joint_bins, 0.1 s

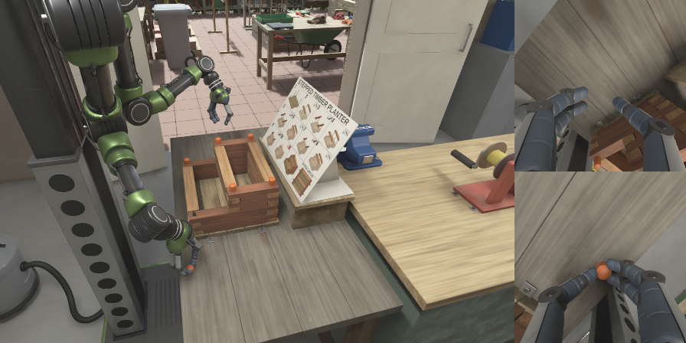R joints 71 -40 112 40 -86 52, 191 -294 845, 12 -12 -99, -71 -71 0, 10, tips 0 -11 144, 12 17 146, -12 15 146. L joints 33 -9 118 40 -97 111, 394 339 993, 0 -1 -100, 70 -71 0, 35, tips 0 27 145, 12 -25 146, -12 -26 146. Torso joints 775. Base. Camera 230 -921 1626, 21 78 -59, 97 -25 1

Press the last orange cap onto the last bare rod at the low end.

128 128 128 128 128 128 0 128 128 128 128 128 128 128 128 128 128 128 128 128 128 128 71 128 128 128 128 128 128 128 128 128 128 128 128 128
